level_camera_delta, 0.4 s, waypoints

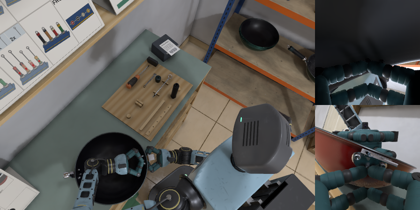R 20 1038 256, -96 -23 -17, -7 -38 92, 0, tips 19 -7 109, 19 8 110, -19 6 111, -19 -7 112. L 31 1002 242, 96 18 21, -13 -38 91, 0, tips 19 7 109, 19 -8 109, -19 -5 108, -19 5 108. Base. Camera 1090, 8 88 46, 100 -9 0

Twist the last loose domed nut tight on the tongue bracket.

R499500500500502499501t500504497i500493495m500498499r500502499 L498515487610544523500t500490492i500515487m500512489r500488488 B500501500
